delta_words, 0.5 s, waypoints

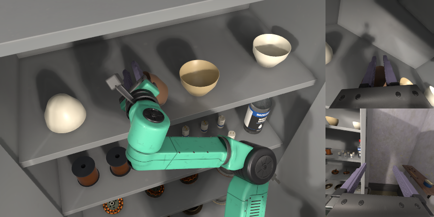R 744 719 156, -27 7 96, 96 -4 27, 80. L -94 476 520, -24 22 95, 73 -60 33, 20. Camera 2054, -2 77 64, 100 3 0

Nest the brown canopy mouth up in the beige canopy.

R left 1 near 1 tipaway 0 L right 27 down 14 near 16 tipaway 1 cw 20 tipright 17
